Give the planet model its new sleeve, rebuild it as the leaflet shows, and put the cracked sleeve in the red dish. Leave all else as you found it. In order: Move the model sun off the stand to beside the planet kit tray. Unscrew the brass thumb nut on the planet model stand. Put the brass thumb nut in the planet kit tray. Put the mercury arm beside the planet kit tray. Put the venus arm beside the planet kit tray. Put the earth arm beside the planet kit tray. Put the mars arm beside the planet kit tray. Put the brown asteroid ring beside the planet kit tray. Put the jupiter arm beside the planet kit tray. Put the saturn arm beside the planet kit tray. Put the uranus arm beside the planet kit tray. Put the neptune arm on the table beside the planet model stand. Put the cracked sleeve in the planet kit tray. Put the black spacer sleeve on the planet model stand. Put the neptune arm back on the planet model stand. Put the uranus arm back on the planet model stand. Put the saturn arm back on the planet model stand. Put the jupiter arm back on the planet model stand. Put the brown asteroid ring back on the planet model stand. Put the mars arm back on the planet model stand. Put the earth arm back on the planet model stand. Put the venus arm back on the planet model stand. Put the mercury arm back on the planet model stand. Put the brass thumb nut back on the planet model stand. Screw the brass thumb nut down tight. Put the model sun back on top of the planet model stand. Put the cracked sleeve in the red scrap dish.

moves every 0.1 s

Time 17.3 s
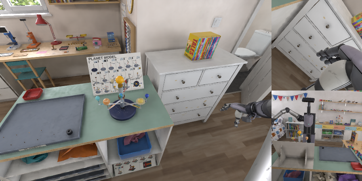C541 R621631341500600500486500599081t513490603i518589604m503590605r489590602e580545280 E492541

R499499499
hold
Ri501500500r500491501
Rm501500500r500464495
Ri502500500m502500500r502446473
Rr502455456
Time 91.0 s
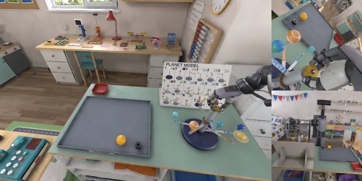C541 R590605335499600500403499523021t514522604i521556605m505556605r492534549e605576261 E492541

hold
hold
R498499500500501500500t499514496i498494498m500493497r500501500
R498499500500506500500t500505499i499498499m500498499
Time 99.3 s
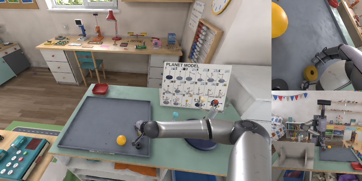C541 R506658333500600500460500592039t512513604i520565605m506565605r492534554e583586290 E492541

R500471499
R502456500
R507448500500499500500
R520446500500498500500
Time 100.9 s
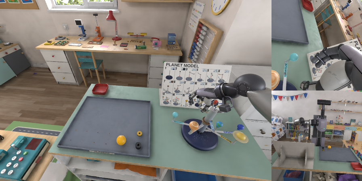C541 R572602334499600500443499582039t512513604i520565605m506565605r492534556e608580250 E492541

R560467500500494499500
R551476500500495499500
R538485500
R522493500499498499500
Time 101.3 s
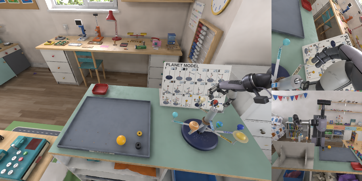C541 R589594334499600500438499579039t512513604i520565605m506565605r492534556e608579250 E492541

hold
hold
hold
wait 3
R498500501
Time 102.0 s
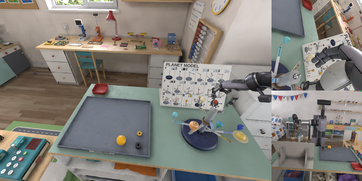C541 R591594334500600499438500578039t512513604i520565605m506565605r492534556e608579250 E492541

hold
hold
hold
R499511499
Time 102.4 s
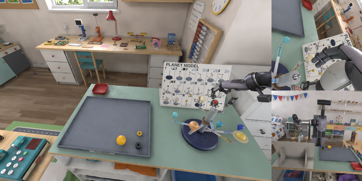C541 R591594335500600499438500578039t512513604i520565605m506565605r492534556e608579250 E492541

R499524499
R499534499
R499535500
R499530500
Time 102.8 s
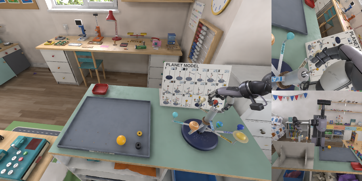C541 R591604335500600499438501578039t512513604i520565605m506565605r492534556e609581248 E492541

R498522500
R499512499
R499505499
hold
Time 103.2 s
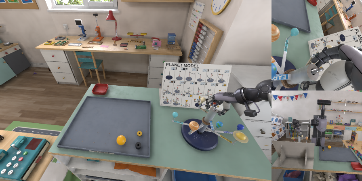C541 R591610335500600499438500578039t512513604i520565605m506565605r492534556e609582246 E492541

hold
hold
Rt500505500i500496501m499495500
hold
Rt500505500i500496500m500495500
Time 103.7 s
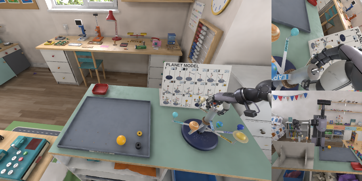C541 R590610335500600499438500578032t512517605i520562606m505561605r492534556e609582246 E492541

Rt500505500i500494500m500494500
Rt500504500i500494500m500495500
Rt500504500i500495500m500494500
Rt500501500i500498500m500499500
Rt501509498i499495499m500495498r500500499
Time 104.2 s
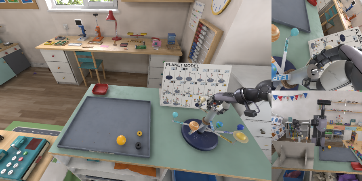C541 R590610335500600499438500578026t512519605i520557606m505557606r492534556e609582246 E492541

Rt502518495i499491497m500492496r500500497
Rt502524492i498488496m500488495
R499492500
R499479500i498488497m499488496r500500498
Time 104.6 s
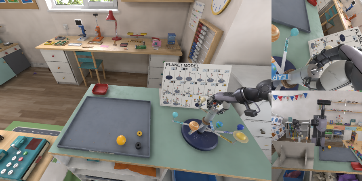C541 R590609335500600499438501578022t513521604i520556605m506556605r492534553e609582246 E492541

R499465500r500500498
R498456500r500500498
R489456505500499500500
R473462514500495500500i498488496m500488495r500500498
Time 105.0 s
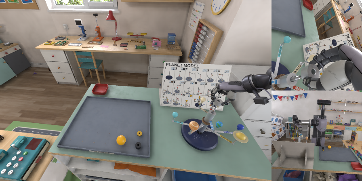C541 R589595336500600500437500578022t513522604i520556606m504556606r492534551e608579250 E492541

R455475524500492500500
R442490532500489500500
R435506535500488500500r500501498e482486541
R435519535501488500500
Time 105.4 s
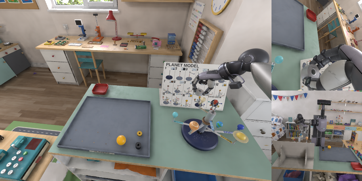C541 R569592347500600499427501569022t513521604i520556605m504556605r492535548e603572263 E492541

R438530533501489500500
R441538531501489500500
R443544529500489500500r500501499
R444547529500490500500
